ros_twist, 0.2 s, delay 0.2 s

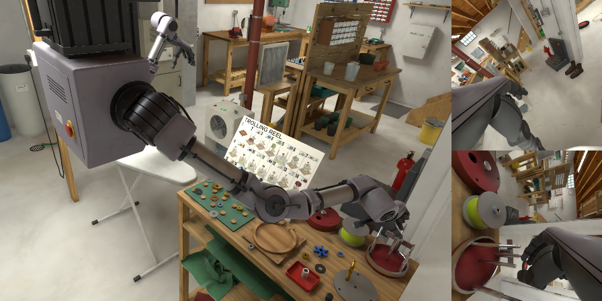R 636 -673 140, 34 -58 -74, 86 50 0, 18, tips 15 30 125, 22 63 125, 5 63 126, -11 40 66, -27 38 60. L 593 425 415, 0 0 -100, -100 0 0, 96, tips 15 12 123, 26 -105 124, 5 -106 125, -16 -106 122, -40 -102 103. Base. Camera -272 -761 805, 62 60 -51, 73 -68 7

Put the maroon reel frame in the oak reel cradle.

right_twist: {linear: {x: 0.001, y: 0.001, z: -0.058}, angular: {x: 0.00, y: 0.00, z: 0.00}}
right_gripper: {position: 0.018}
right_thumb: {thumb_x: 0.000, thumb_y: 0.000, thumb_z: 0.000}
right_index: {index_x: 0.000, index_y: 0.000, index_z: 0.000}
right_middle: {middle_x: 0.000, middle_y: 0.000, middle_z: 0.000}
right_ring: {ring_x: 0.000, ring_y: 0.000, ring_z: 0.000}
right_little: {little_x: 0.000, little_y: 0.000, little_z: 0.000}
left_twist: {linear: {x: 0.000, y: 0.000, z: 0.000}, angular: {x: 0.00, y: 0.00, z: 0.00}}
left_gripper: {position: 0.096}
left_thumb: {thumb_x: 0.000, thumb_y: 0.000, thumb_z: 0.000}
left_index: {index_x: 0.000, index_y: 0.000, index_z: 0.000}
left_middle: {middle_x: 0.000, middle_y: 0.000, middle_z: 0.000}
left_ring: {ring_x: 0.000, ring_y: 0.000, ring_z: 0.000}
left_little: {little_x: 0.000, little_y: 0.000, little_z: 0.000}
cmd_vel: {linear: {x: 0.000, y: 0.000}, angular: {z: 0.00}}
